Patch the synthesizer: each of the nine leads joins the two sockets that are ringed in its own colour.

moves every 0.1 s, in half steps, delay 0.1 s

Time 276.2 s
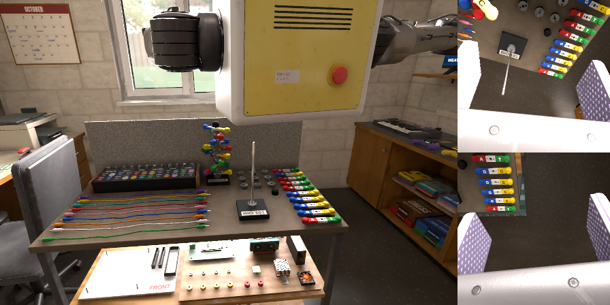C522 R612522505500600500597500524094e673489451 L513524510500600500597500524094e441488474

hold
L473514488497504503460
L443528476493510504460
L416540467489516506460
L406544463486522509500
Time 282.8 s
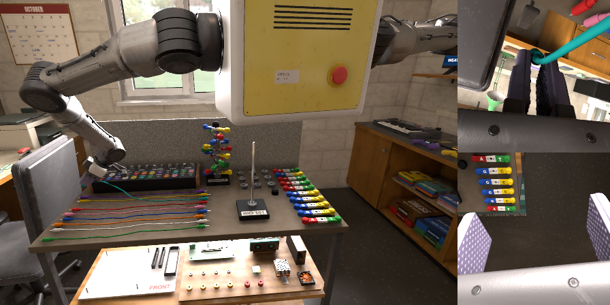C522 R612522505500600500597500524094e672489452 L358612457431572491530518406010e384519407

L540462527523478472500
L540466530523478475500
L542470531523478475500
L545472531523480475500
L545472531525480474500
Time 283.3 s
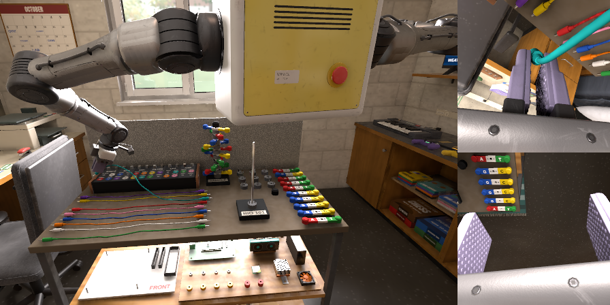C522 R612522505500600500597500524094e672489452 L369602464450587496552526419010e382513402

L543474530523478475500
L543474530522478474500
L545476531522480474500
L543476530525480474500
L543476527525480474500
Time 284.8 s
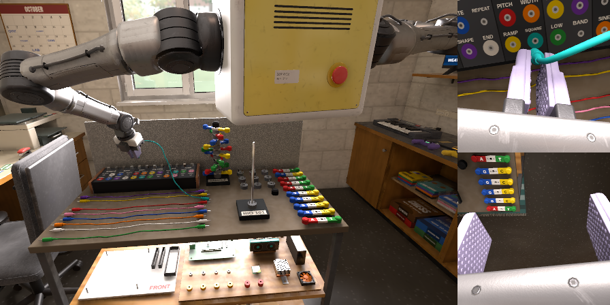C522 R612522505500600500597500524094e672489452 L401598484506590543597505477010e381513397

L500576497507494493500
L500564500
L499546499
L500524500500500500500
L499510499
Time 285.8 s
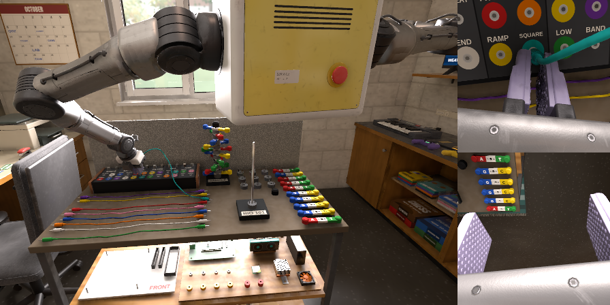C522 R612522505500600500597500524094e672489452 L401614484509587548598500481010e384522400

L501510501e502502510
L500512500e502502510
L497512500
L499514499
L500516497
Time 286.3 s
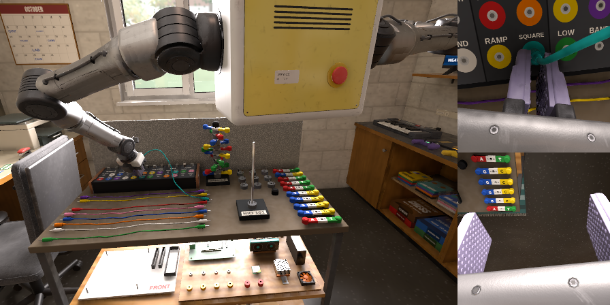C522 R612522505500600500597500524094e672489452 L401617484509587548598500481010e384523402

L501520496497500500500
L503522494496500502500
L503524491493500502500
L504528490
L504528490
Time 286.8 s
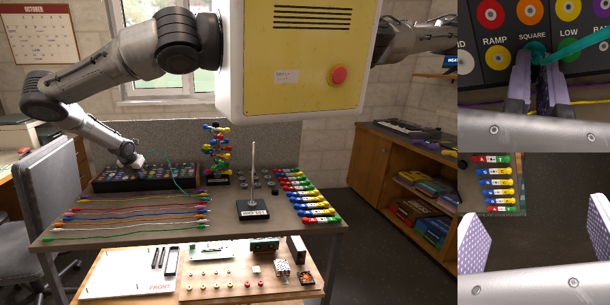C522 R611522505500600500597500524094e672489452 L401619484509587548598500481010e385524402

L504524490
hold
hold
L504514493496500502500
L501504496499498501500
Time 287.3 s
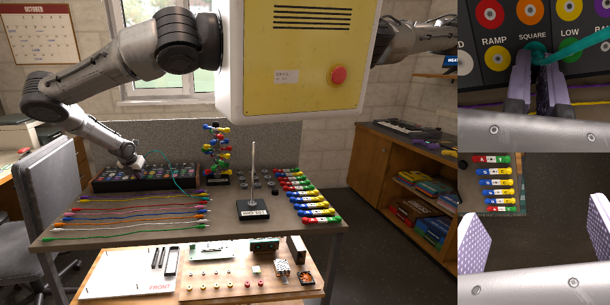C522 R611522505500600500597500524094e672489452 L401620484509587548598501481010e385524403

L501500499
L500496500499500499511
hold
hold
hold
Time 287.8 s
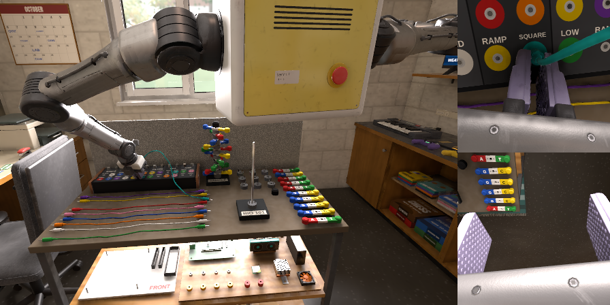C522 R612522505500600500597500524094e672489452 L401620484509587548598501481010e385524402

hold
hold
hold
hold
L498470496500500500503
L498438490499498499500
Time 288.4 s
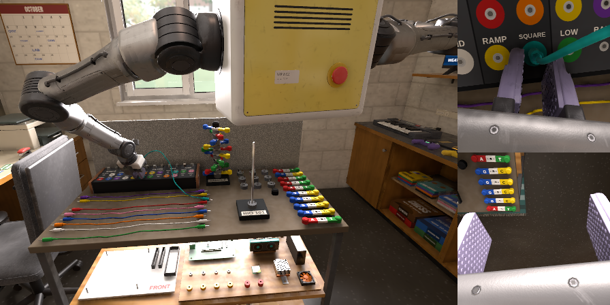C522 R612522505500600500597500524094e672489452 L401619484509587548598500481021e385524402

L498416487491492495500
L500416486484486488500
L505420489480482484500
L510432487475480482500
L522442485474478481500
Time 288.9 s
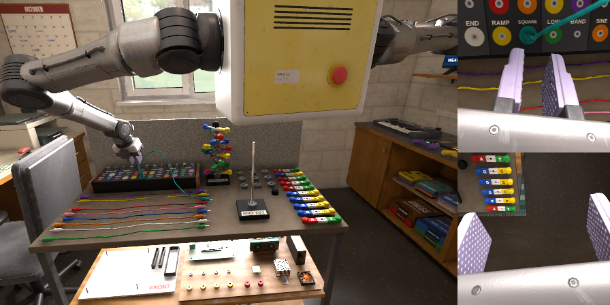C522 R612522505500600500597500524094e672489452 L401600481511591541599492490023e381514395

L533450482474476481500
L546470480474476481500
L555488480474478481500e500496514
L560506483474478481500e502502524
L559514484474478481500
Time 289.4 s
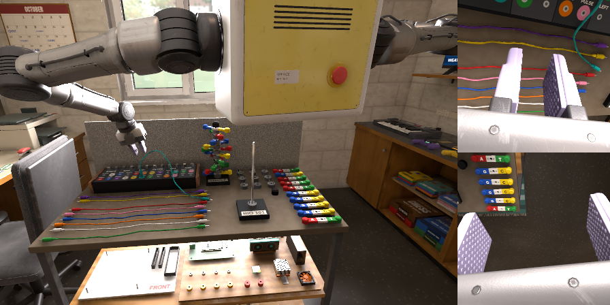C522 R612522505500600500597500524094e672489452 L412590476521596520595475517024e381510397

L559520484474478481500
L559520484474478481500
L558520486474478481500
L556520487474476481500
L556520487474476481500
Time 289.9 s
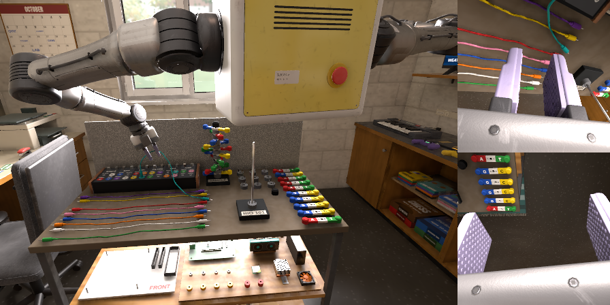C522 R612522505500600500597500524094e672489452 L426594472533594505586468540024e382514402

L555520486474478481500
L555520486474478481500
L555520489474478481500
L555520489474478481500
L553520490474476481500e512520522
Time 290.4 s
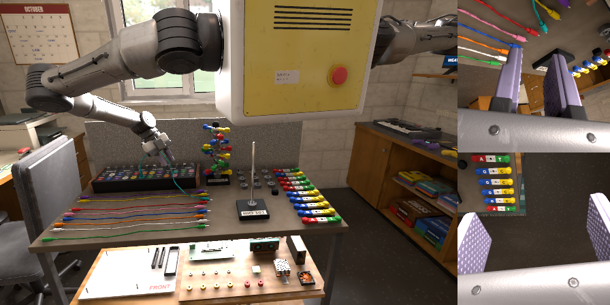C522 R612522505500600500597500524094e672489452 L441600468550586490568468566024e386522409

L555520489474476481500
L553520490475478482500
L552520489475478482500
L552522489474476481500
L551524490474476481500
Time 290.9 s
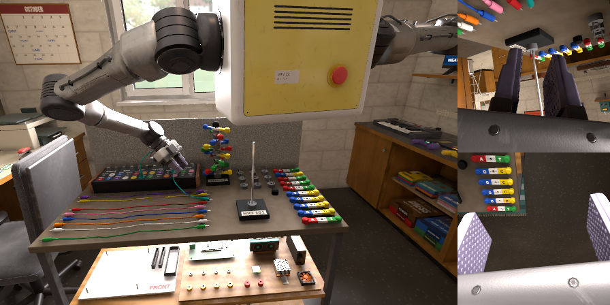C522 R612522505500600500597500524094e672489452 L454605465564575484550475583024e388527413

L551526490474478481500
L548530490475478482500
L548532490475478482500
L545538490475476482500
L542544490477478484500
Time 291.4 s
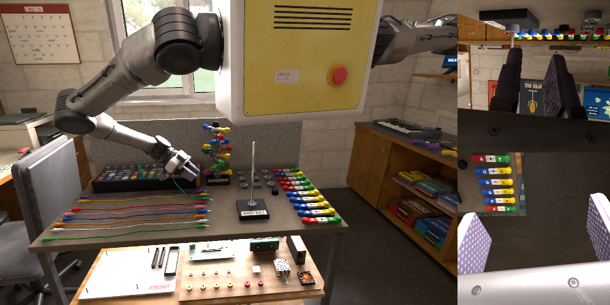C522 R612522505500600500597500524094e672489452 L467612462579559483528490595024e394537415

L537548490484486488500
L529546492
L517530494499498499500
hold
hold
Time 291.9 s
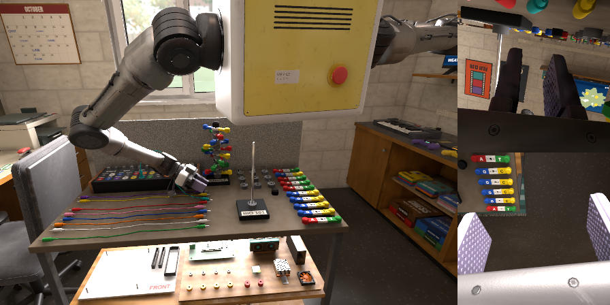C522 R612522505500600500597500524094e672489452 L475623460586550485517500599024e400547415

hold
L497524497500508500495e513508515
L498548493500514500500e526522522
L500554494500512500500
L501542496500506500500
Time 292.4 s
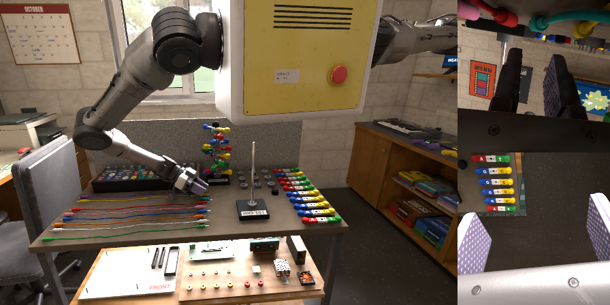C522 R612522505500600500597500524094e672489452 L475627459585550481522500598024e403549417

L499524499
hold
hold
L499504501501500501481
hold
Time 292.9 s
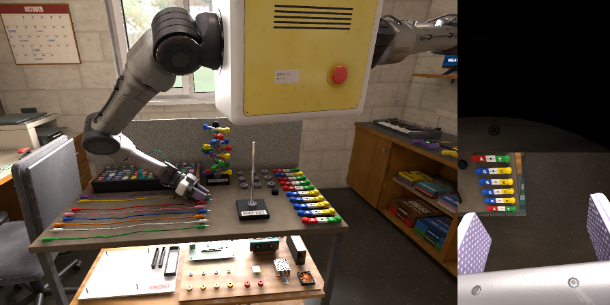C522 R612522505500600500597500524094e672489452 L475633459584549479524500597019e406553418

hold
hold
hold
hold
L493474504502500504500
L483442509503500508500
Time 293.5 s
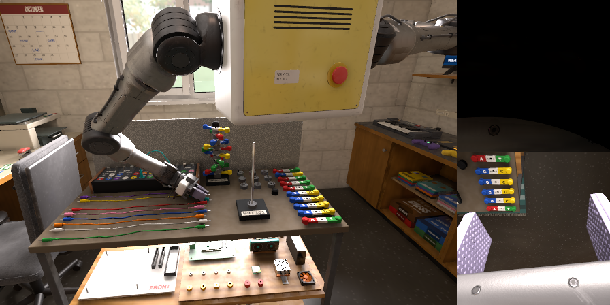C522 R612522505500600500597500524094e672489452 L475633459584550479525500597010e406553418

L472414518510504518500
L467406524515506528500e447410510
L466404534515508534500
L463410542517508535500
L460418548517508535500
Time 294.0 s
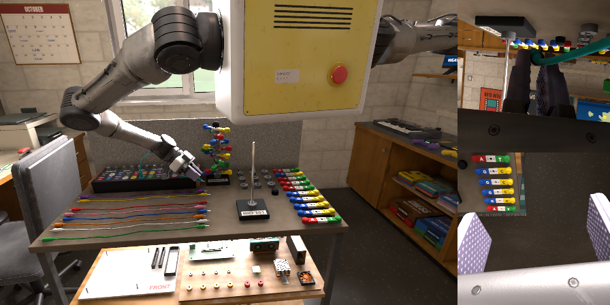C522 R612522505500600500597500524094e672488452 L467611465571568482529495596010e394535419

L459424552517506535500
L458428556517508535500
L455432559517508535500
L455434559517508535500
L455436559518506536500e499444527
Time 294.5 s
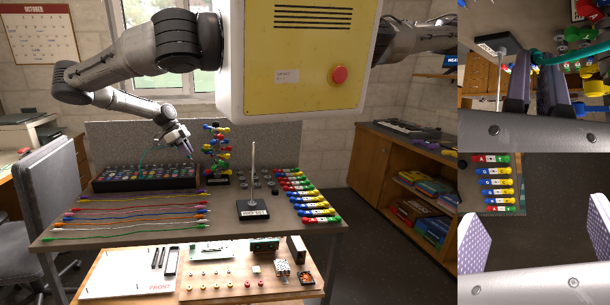C522 R612522505500600500597500524094e672489452 L455590481542590492539490592010e390515425

L458438559518508536500
L456438561517508535500
L455440559517506535500
L455442559518506536500
L454460558517508535500
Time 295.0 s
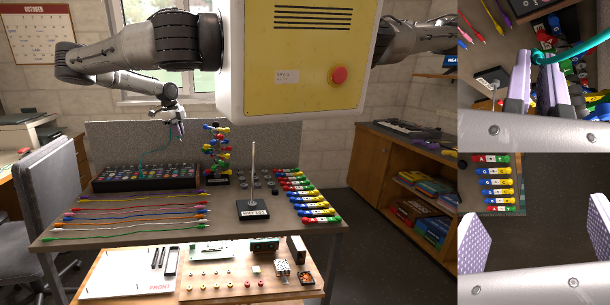C522 R612522505500600500597500524094e672489452 L445575495515599504546489588010e391505431

L455484554515508534500
L468532531517506535500e515502525
L486572506518506536500e516520524
L502600486517508535500e521540525
L509604479517508535500e525552526
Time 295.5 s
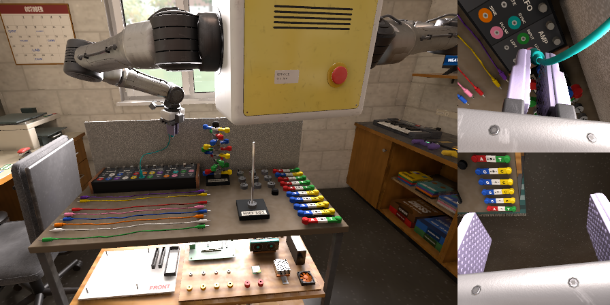C522 R612522505500600500597500524094e672489452 L437581503484597519555492583010e394503437

L511602477517508535500e528564523
L509600479515506531500e533564526
L507594484510504521500
L503582491
L500564494
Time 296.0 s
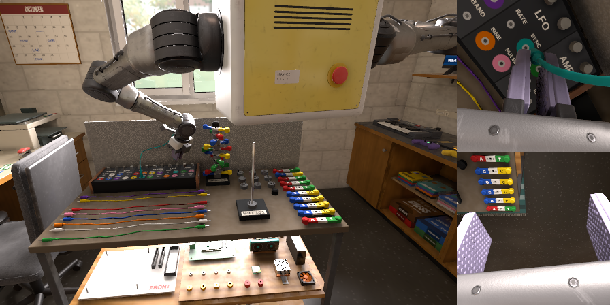C522 R612522505500600500597500524094e672489452 L439608498463587532560497580010e403521444

L500546497
L500524500
hold
hold
hold
L499504499500500503500
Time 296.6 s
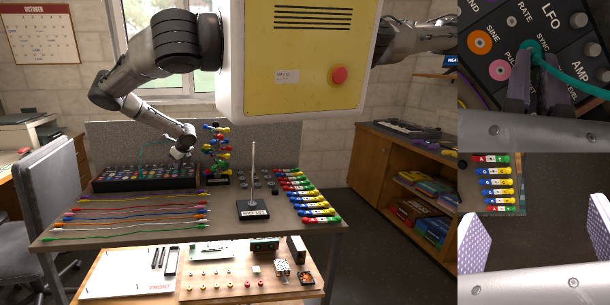C522 R612522505500600500597500524094e672489452 L439615498463587532560496580010e405525444

L499508499
L499510499e507502507
L499510501
L499512501
L499514499
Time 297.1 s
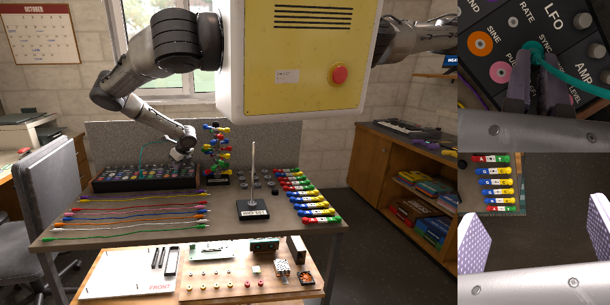C522 R612522505500600500597500524094e672488452 L439616498462587532561497580010e406525444

L500516497
L500520494
L500522492496500499500
L501524490
L501528490
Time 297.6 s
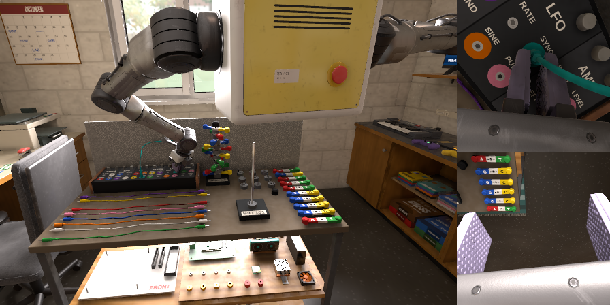C522 R612522505500600500597500524094e672488452 L439619498461586533561497580010e406527444

L501530490496500496500
hold
hold
L500512494497500497500
L500504497499500499500
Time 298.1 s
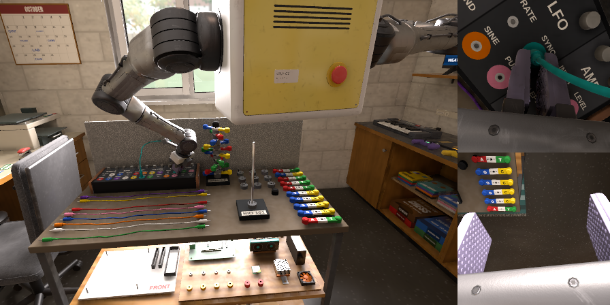C522 R611522505500600500597500524094e672488452 L439620498461586532561498580010e407528444

L501500499
L500496500500498500510
hold
hold
hold
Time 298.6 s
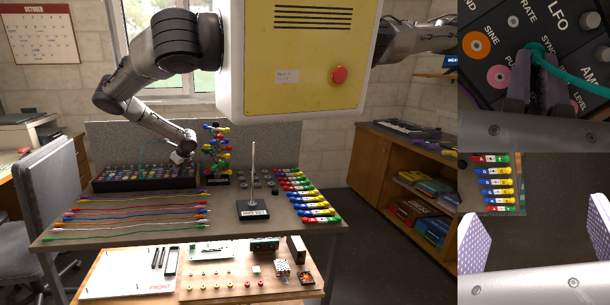C522 R612522505500600500597500524094e672489452 L439620498461586532560497580013e407528444

hold
hold
hold
hold
L504470498500500500504e490476502
L506436497499502499500e480458501
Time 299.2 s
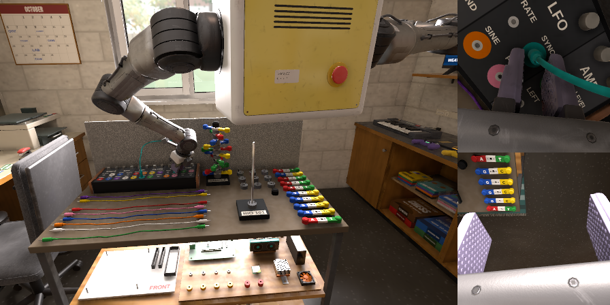C522 R612522505500600500597500524094e672488452 L439619498461586532560498580020e407528444

L504412496492508500500e473442497
L503408491485516505500e477434501
L505410491478522506500
L504416493473526508500
L501418490471528508500
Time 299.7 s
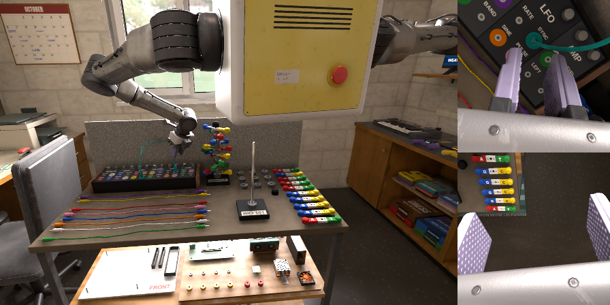C522 R612522505500600500597500524094e672489452 L440597496462589526569508572024e401513445

L501418490472528509500
L501418493472526509500e500438508
Re499496499 L500420492472526509500e502436507
Re499498501 L490422488471526508500e497438497
L474430481471526508500
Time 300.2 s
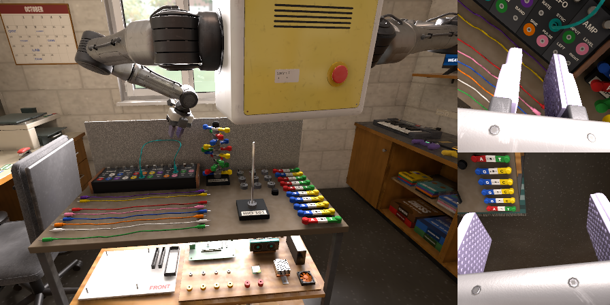C522 R612522505500600500597500524094e672488452 L440576493459590514583530548024e400498445

L455448474472526509500
L437476468472528509500
L428500465472528509500
L425514465473526508500
L427520470473526508500e476512461
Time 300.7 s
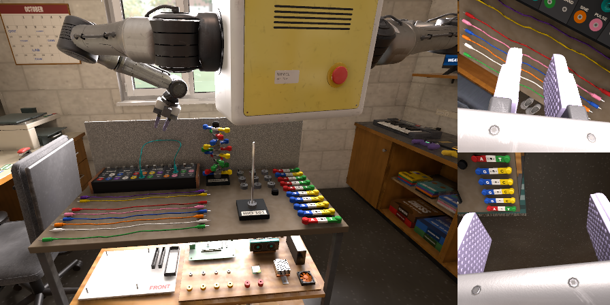C522 R612522505500600500597500524094e672488452 L426568486454589502588545517024e394489438

L427522470472526509500e478518462
L427522470472528509500e478528460
L428522468471528508500e478526457
L427522470472526509500e481520462
L428522471473526508500e485522461
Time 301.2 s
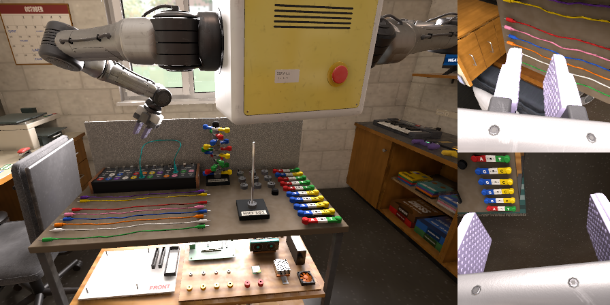C522 R612522505500600500597500524094e672488452 L407573478447584492584551484024e388494427

L428520471473528508500
L427522470472528509500e488518466
L427522472472528509500e489520468
L428522471472526509500e489516468
L430520472473526508500e492520471
